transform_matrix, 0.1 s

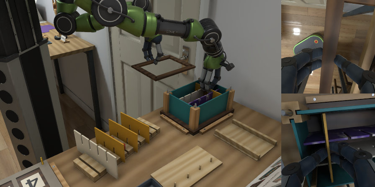R 652 113 92, -7 -10 -99, -58 -81 12, 0, tips 0 -8 145, 12 8 147, -12 8 146. L 396 229 143, 0 0 -100, 81 -58 0, 17, tips 0 18 145, 12 -16 147, -12 -16 146. Base. Camera 658 -795 566, -26 83 -49, 96 29 -2
right matrix: 0.812 -0.580 -0.066 0.652 -0.583 -0.806 -0.099 0.113 0.004 0.119 -0.993 0.092; gripper: 0.000; thumb: 0.000 -0.008 0.145; index: 0.012 0.008 0.147; middle: -0.012 0.008 0.146
left matrix: 0.584 0.812 -0.001 0.396 0.812 -0.584 0.001 0.229 0.000 -0.001 -1.000 0.143; gripper: 0.017; thumb: 0.000 0.018 0.145; index: 0.012 -0.016 0.147; middle: -0.012 -0.016 0.146
base: 0.000 0.000 0.000

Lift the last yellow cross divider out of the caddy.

right matrix: 0.812 -0.579 -0.067 0.651 -0.583 -0.806 -0.099 0.113 0.004 0.120 -0.993 0.119; thumb: 0.000 0.007 0.137; index: 0.012 -0.006 0.140; middle: -0.012 -0.004 0.141
left matrix: 0.584 0.812 0.001 0.396 0.812 -0.584 0.001 0.229 0.001 0.000 -1.000 0.143; gripper: 0.002; thumb: 0.000 -0.005 0.134; index: 0.012 0.002 0.138; middle: -0.012 -0.001 0.139
